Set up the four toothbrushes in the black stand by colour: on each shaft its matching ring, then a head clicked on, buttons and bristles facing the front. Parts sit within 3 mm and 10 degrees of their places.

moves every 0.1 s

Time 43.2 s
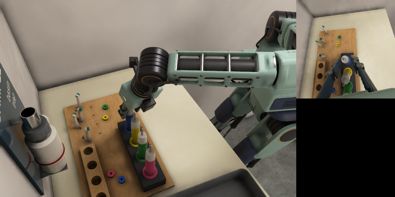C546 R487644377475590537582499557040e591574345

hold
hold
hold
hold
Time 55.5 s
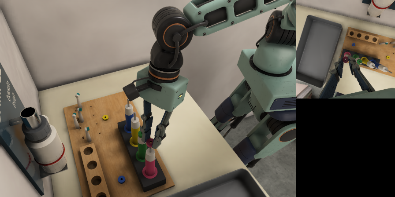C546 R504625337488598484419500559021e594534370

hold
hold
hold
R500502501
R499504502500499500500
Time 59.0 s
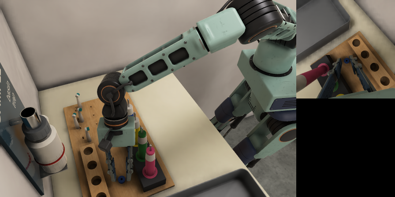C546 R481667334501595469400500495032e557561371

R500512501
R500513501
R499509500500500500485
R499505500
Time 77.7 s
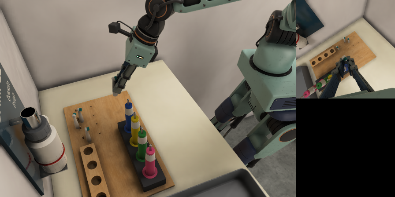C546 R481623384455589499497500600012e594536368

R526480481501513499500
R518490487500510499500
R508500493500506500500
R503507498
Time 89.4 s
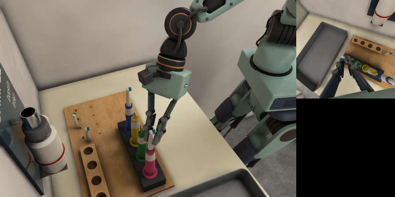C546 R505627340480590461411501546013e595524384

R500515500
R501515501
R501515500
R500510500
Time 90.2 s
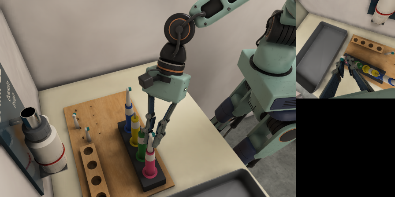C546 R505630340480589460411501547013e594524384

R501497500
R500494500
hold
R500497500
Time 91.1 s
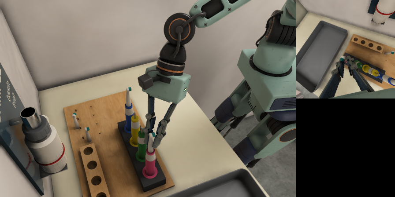C546 R505629340480590461411501547016e594525383

hold
hold
hold
hold
R503492508500499500500
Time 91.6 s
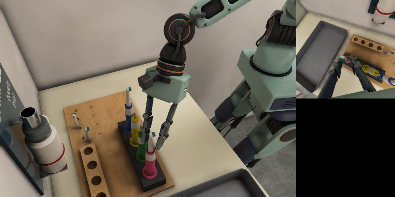C546 R505630340480590461411501547030e594525383

R505485517500498500500
R498483524500498500500
R487487526500498500500
R473494528500497500500
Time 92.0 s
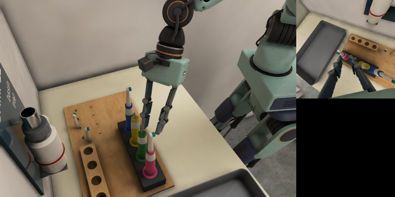C546 R504623349481590461410500544030e594521389

R464501529500497500500
R457509527500498500500
R454516524500498500500
R453522522500498500500
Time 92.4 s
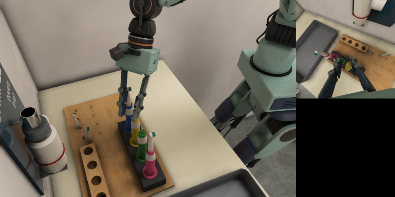C546 R486626361483590460408501540030e578529387

R453525520500498501500e454532496
R454528518500498501500e455534499
R456530517499498501500e457535503
R458532516
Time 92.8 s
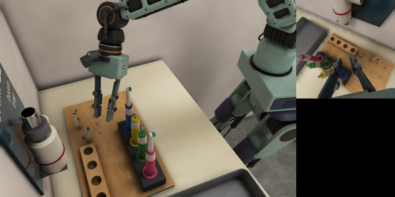C546 R466638369485590459407501537030e558544387

R462531514500499501500
R468528511500499502500
R476523507500499502500
R487516503
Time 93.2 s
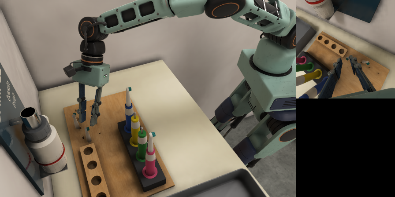C546 R452651375485590459406501535030e544558392

R496509500
R500503500
hold
hold
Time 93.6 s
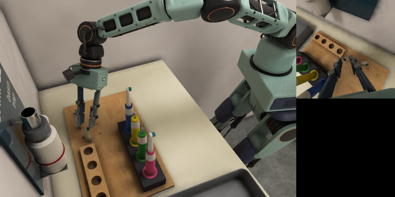C546 R451653375484590459406500535030e543560392

hold
hold
R499509499
R499519499
R499528500
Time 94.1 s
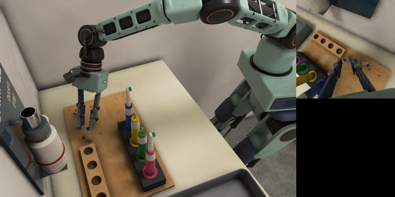C546 R451657374484590459406500535030e542562392

R500530500
R500524500
R500517500
R500508500
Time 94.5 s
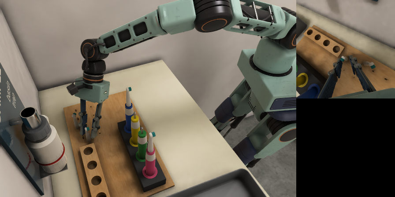C546 R451667374484590459406500535030e540567392

hold
hold
R500500500500500500470
hold
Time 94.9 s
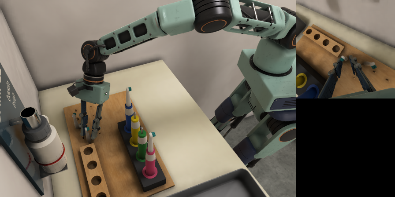C546 R451668374484590459406500535029e540567392

hold
hold
hold
hold
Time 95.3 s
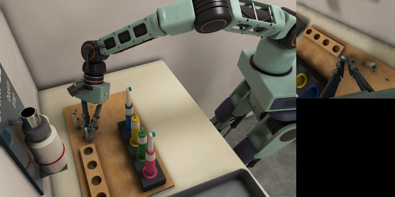C546 R451668374484590459406500535013e540567392

hold
hold
R505490498
R510478495
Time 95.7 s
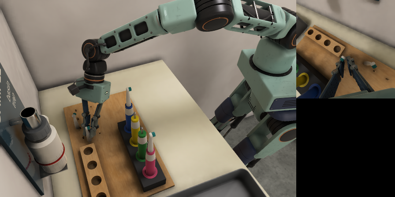C546 R452665374484590459406499535013e540566391

R514468493
R517465491500499499500
R520461490
R524459488
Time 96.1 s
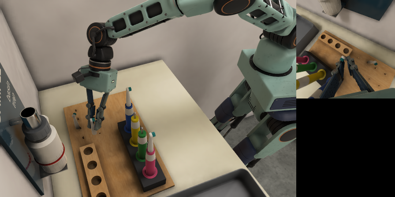C546 R459652371484590459406500535013e549553389

R529458486500499500500
R533460485
R537462484500499499500
R538466484e538472497
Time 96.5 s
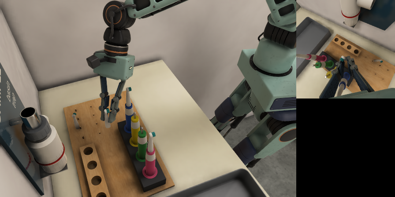C546 R475632363484590458406499534013e564538387

R539468484500499499500e539474499
R538472485
R537475485
R533480487
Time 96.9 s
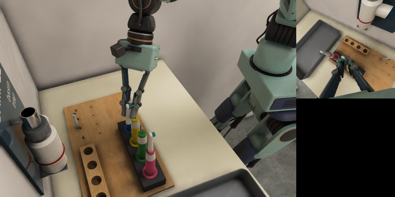C546 R491621357485590458406499533013e581527388

R528487489500499499500
R521493492
R511502496
R503507499
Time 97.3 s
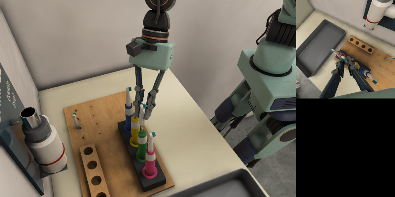C546 R499619354485590458405500533013e589522391

R500509500
R499506500
hold
R500501499
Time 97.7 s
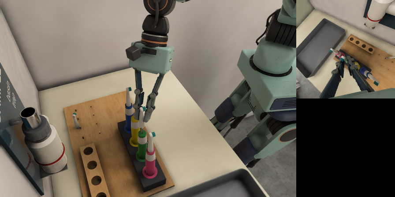C546 R498621354486590458405500533013e588523390

hold
hold
hold
R500502501
R500505501501499500500
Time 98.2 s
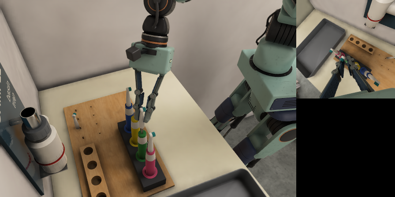C546 R498621354486590458405500533013e588523390

R500508500
R500510500
R500512501
R500512501
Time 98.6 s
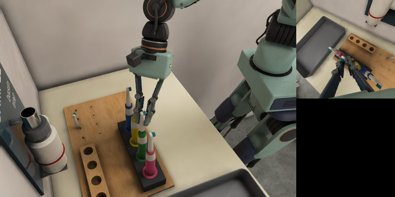C546 R498625354486590459405500532013e587524389

R501514500
R501515499
R501515500
R500514500
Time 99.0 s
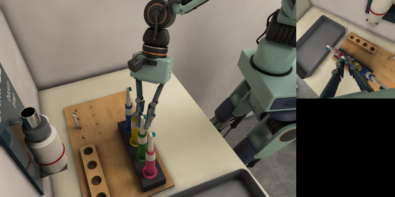C546 R498630354485589458405500532013e585525388

hold
R501510500
hold
hold
R501505500
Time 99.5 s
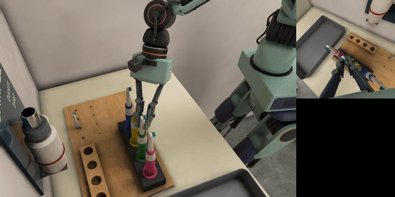C546 R498630354485589457405499532013e585525388

R500501500
R500497499
R500494500
R500494500
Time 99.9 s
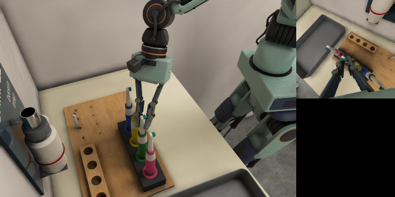C546 R499629354486590459405500532013e586525388

hold
hold
hold
R500503500
R500506500500500500517
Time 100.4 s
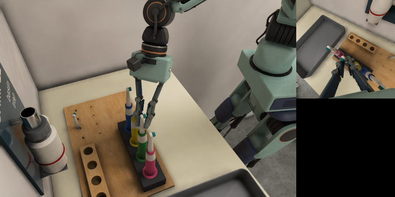C546 R499628354486590459405500532013e586525388

hold
R500501500
hold
hold
hold
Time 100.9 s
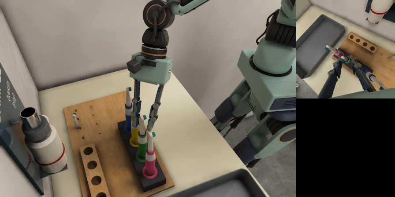C546 R498630354486590459405500532030e585525388

R503494508e505497503
R504488516e508493508
R498484520499501500500
R488486520500502500500
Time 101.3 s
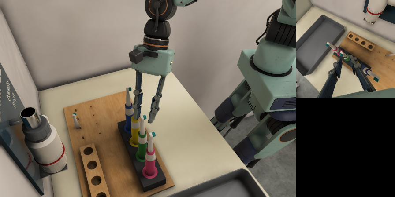C546 R499625360485590458405500533030e587523391

R476490518500502500500
R467494517500502500500
R459500516500502500500
R455507515500502500500
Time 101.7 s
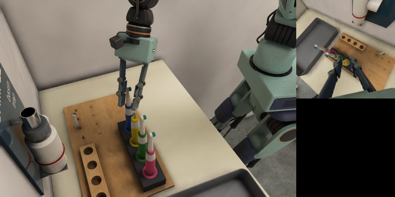C546 R486622367484590459406500535030e578527391

R453514517500503500500
R454519517499503501500
R453523519499503501500
R454527520500503501500
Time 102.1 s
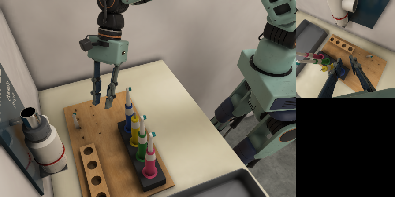C546 R465630375484590459408501539030e559540391

R457528520500503501500
R459529521499503501500
R462529520
R466528518500502502500
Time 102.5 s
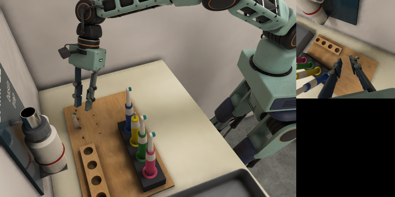C546 R447643384483590460409501542030e543556397

R472525514500502502500
R478521511500502501500
R487515507
R495510502
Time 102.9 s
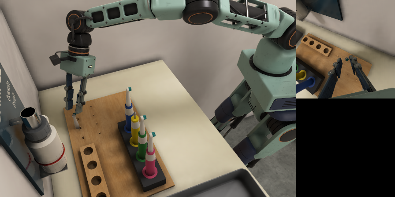C546 R438652389482590460410501544030e535568403

hold
hold
R500500500
hold
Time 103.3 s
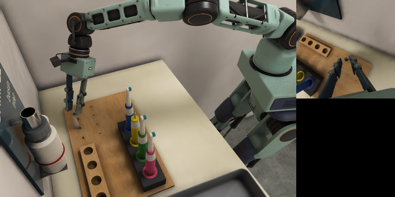C546 R438653389481590460410500544030e535568403

R500502500
R500509500
R501518500
R501527500
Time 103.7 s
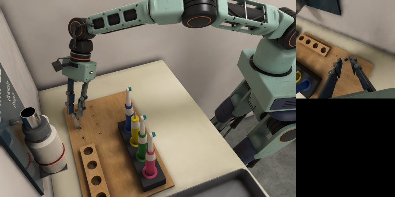C546 R438659389481590460410500544030e534570403

R500529500500500501500
R500525500
R500517500
R500508500
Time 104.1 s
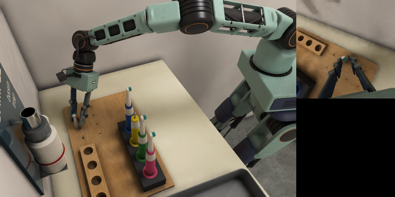C546 R438668389480590460410499544030e533575402

hold
R500500500
R500500500500500500470
hold
R500501500
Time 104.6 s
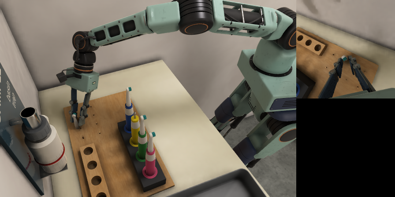C546 R438668389480589460410499544025e533575402

hold
hold
hold
hold
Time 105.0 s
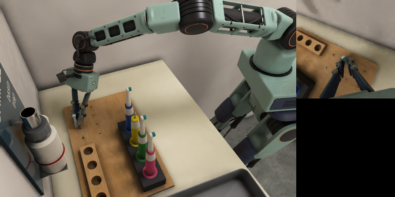C546 R438668389480589460410499544012e533575402

hold
R501489498500506500500e506491490
R504476495500512500500
R515464488500515500500
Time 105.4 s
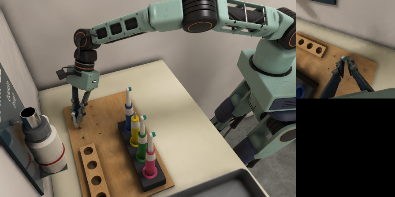C546 R438663388476589462414499552012e536570399

R526460485500517499500
R533459483501518499500
R535459482501519499500
R536460481501519499500
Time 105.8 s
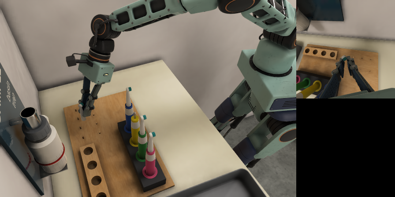C546 R452646381467589469431499573012e554550386

R536461481500519499500
R537463479500520499500
R537465478501520499500
R538466478501519499500e556487476
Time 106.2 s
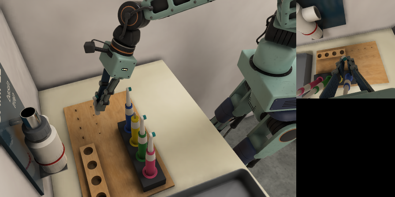C546 R468630372459589480456500590012e577537376

R540467479501519499500
R544472485501519500500
R548479491500520500500
R541490496500517499500
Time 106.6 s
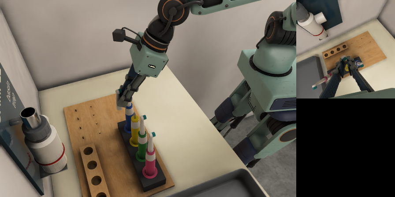C546 R487618365455589492483500599012e603533369

R529500498501513499500
R515507499501508499500
R505510500
R499508501
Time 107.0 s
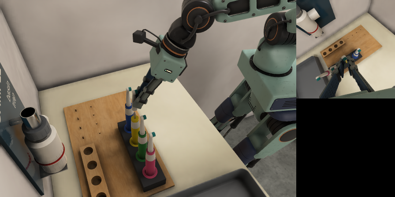C546 R495620365455589498496500600012e612536364

R499506500
R500503499
hold
R500500500
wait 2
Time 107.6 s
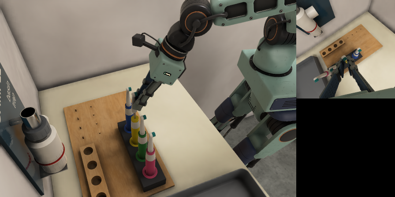C546 R495621365456590498496500600012e611537364

R500502500500501500500
R501505500500502500500
R501508500
R500510500
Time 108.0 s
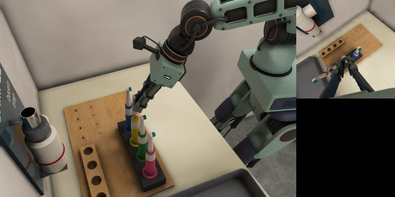C546 R495623365455590499497500600012e611538363

R500512500
R500513500
R501514500
R500514500
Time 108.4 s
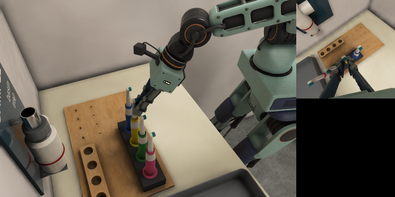C546 R495628365454589499498500600012e610538362

R501515500
R499514500
R501511500
hold
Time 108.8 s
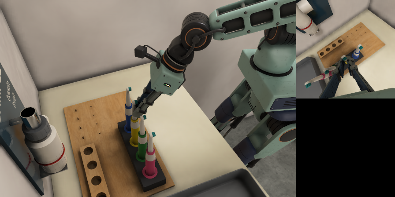C546 R495630365453589499498500600012e609539362

R501511499501500498500
hold
hold
R500506500
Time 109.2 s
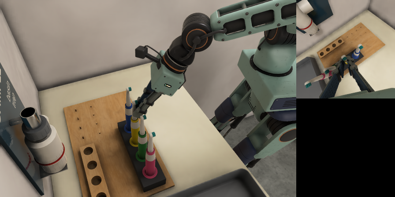C546 R495630365453588499498500600012e610539362

R500501500
R500497500
R500494500
hold
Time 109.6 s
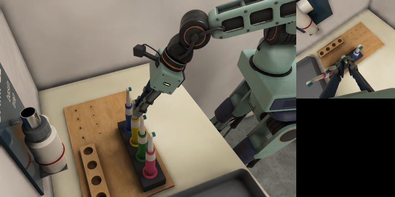C546 R495628365455589499498499600012e610539362

hold
hold
R500503500
R500506500500500500518
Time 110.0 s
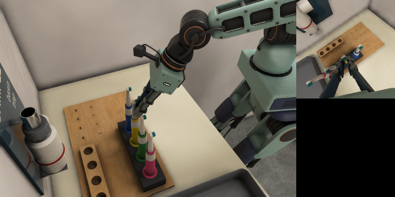C546 R495629365455589499498499600012e610539362

hold
hold
hold
hold
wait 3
